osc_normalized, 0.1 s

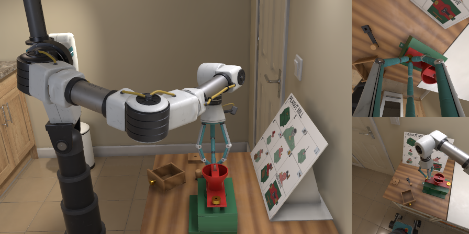R 516 -154 140, -2 -17 -99, -5 -98 17, 9, tips 0 -12 199, 9 5 199, -9 5 199. Camera 430 -1231 779, -2 92 -40, 100 0 -6

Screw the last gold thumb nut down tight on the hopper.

[0.004, 0.006, -0.016, 0.000, 0.000, 0.000, 0.88, 0.000, 0.000, 0.000, 0.000, 0.000, 0.000, 0.000, 0.000, 0.000]
